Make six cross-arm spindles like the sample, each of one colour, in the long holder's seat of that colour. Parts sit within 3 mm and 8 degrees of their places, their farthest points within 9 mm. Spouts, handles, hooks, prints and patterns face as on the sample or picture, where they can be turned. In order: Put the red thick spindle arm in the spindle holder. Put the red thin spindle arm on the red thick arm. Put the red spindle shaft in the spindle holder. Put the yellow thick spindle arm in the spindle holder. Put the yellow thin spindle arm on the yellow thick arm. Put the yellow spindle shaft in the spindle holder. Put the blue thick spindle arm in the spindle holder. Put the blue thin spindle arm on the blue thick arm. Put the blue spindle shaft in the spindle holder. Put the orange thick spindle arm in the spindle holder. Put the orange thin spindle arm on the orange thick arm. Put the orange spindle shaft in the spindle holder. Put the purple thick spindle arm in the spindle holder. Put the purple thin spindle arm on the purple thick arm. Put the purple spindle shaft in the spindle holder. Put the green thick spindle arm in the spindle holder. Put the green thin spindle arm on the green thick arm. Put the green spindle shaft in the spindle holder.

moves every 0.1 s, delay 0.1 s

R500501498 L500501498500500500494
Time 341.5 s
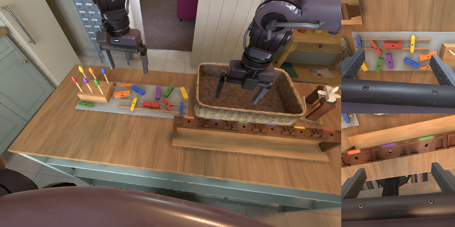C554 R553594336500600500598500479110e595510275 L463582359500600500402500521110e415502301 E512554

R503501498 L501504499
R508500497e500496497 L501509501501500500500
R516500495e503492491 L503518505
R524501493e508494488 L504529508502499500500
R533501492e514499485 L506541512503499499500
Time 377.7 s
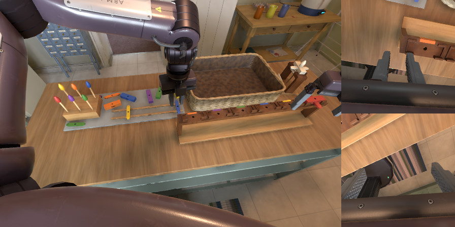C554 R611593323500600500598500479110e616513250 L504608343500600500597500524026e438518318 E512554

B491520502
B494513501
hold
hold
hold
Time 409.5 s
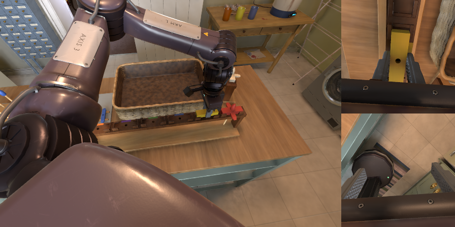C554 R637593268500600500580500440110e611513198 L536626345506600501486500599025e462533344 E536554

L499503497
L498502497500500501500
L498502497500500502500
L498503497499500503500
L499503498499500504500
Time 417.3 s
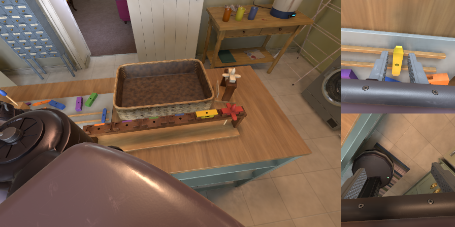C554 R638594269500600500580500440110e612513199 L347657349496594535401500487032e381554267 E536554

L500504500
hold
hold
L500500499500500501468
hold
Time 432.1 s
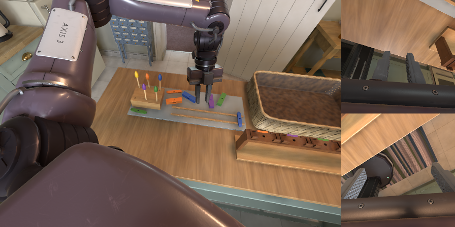C554 R638593269500600500580499440110e613513199 L529608345505594466599499514026e458525342 E536554

hold
hold
hold
hold
hold
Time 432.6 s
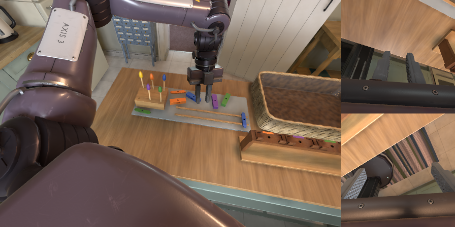C554 R637594269500600500580500440110e610513200 L528608345505594466599500514026e455525342 E536554

hold
hold
hold
hold
L499501499500499500507
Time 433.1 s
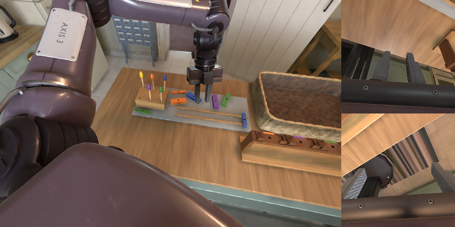C554 R637594269500600500580500440110e611513199 L528608345505594466599500514026e456525342 E536554

L495501502500497500500
L490501507501493500500
L482502515502486500500
L475503523502478501500
L466504530502471501500
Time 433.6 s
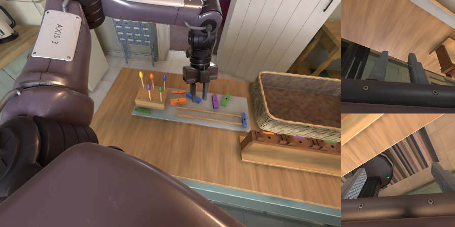C554 R637594269500600500580500440110e611513199 L524608349509594468597500526033e449526342 E536554

L460504536503466502500
L457504539503464503500e463508492
L456504540503463503500
L457505540502462504500
L456505540501462504500
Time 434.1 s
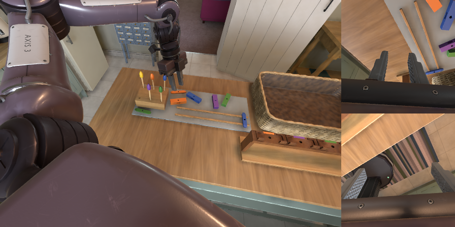C554 R637593269500600500580500440110e611513199 L504610369521596482562500578033e428532339 E536554

L456505540501463504500
L455504540501463504500
L454504540500462504500e494501497
L455504539500463504500
L459503536500466504500
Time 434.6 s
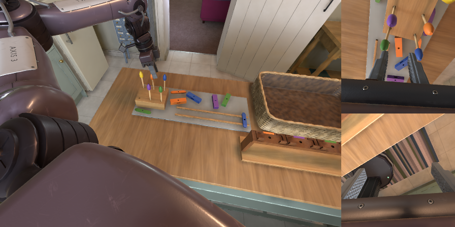C554 R637593269500600500580500440110e611513199 L479612391521598499494503600033e418537335 E536554

L463505531499469504500
L472508524499476503500
L481512515500484502500
L490513507500492501500
L496512502500497500500
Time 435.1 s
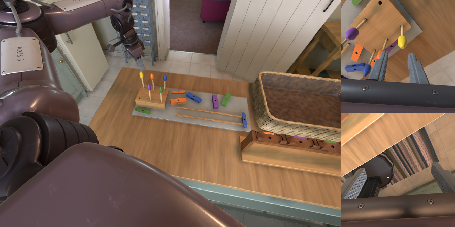C554 R637594269500600500580500440110e611513199 L462616407514599506446503584033e420539336 E536554

L499508499
hold
hold
hold
hold
L501505497501500501500
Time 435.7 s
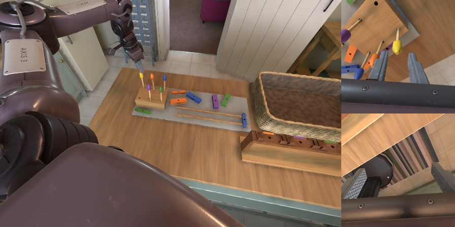C554 R637594269500600500580500440110e611513199 L460620408514599506443503582033e420540337 E536554

L502511497
L501516497
L501518498
L500517498
L500513498
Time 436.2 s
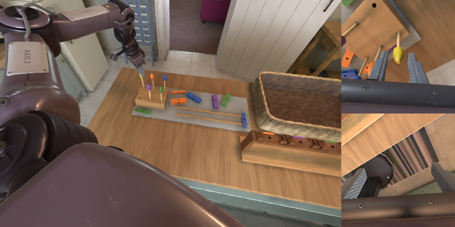C554 R637594269500600500580500440110e611513199 L461627408513599507443502582033e420542337 E536554

L500507498
hold
hold
L500500498500500500467
hold
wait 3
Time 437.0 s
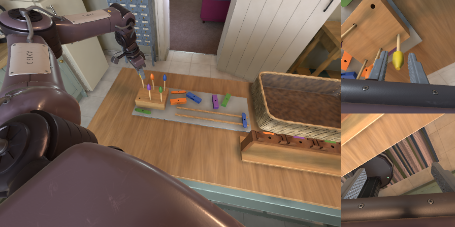C554 R637594269500600500580500440110e611513199 L461630408513599507443502582032e420543337 E536554

hold
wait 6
L499500499
hold
L500500499
hold
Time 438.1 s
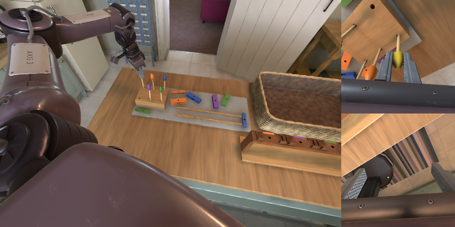C554 R637594269500600500580500440110e611513199 L461630408513599507443502582017e420543337 E536554

hold
L500493499
L500485499e502492500
L500473499e503488500
L500462498501500500500e501485498
L500454496503500500500e495487495
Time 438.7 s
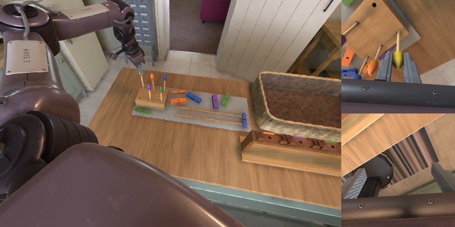C554 R637594269500600500580500440110e611513199 L461625408513599507443502582017e420540337 E536554

L499451494506500500500e488490491
L499455491510500500500
L500459489513500500500
L500462488513501500500e479501484
L500465489512500500500e484494485
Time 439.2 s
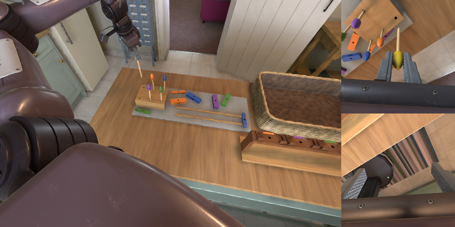C554 R637594269500600500580500440110e611513199 L461598405514597521443490582017e410538329 E536554

L500469490511500500500e487492486
L500474491509500500500e491492489
L501480493507499500500e494493492
L500488495504499499500e497494495
L500495497
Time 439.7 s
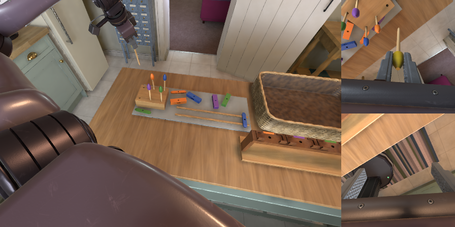C554 R637593269500600500580500440110e611513200 L461582401514591539443474578017e402536322 E536554

hold
hold
hold
B501498499
B506489495
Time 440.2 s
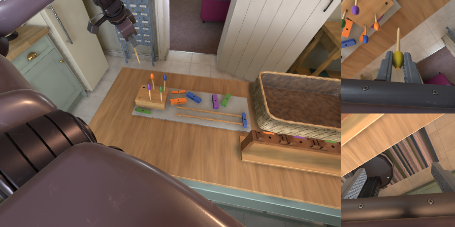C554 R637593269500600500580500440110e611513200 L461581400514590540443474578017e401536321 E536554

B512477488
L505499498501500501500 B518465482
B523455477
B526449474
B527447473
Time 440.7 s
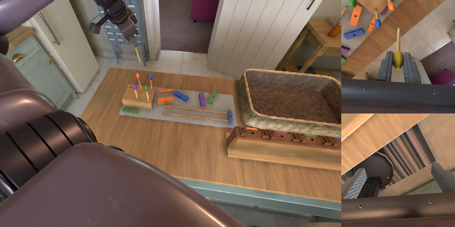C554 R639593269500600500580500440110e614513200 L463581400514590541443474578017e404535321 E536554

B526449474
B523453476
B518462480
B513472486
B508485492
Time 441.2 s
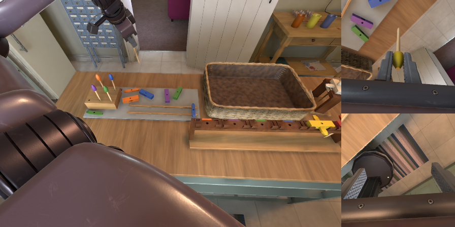C554 R637594269500600500580500440110e610513199 L460581400514590541443473578017e400536321 E536554

B505494496
L494503501 B508492494
B516481488
B525469482
B531460477
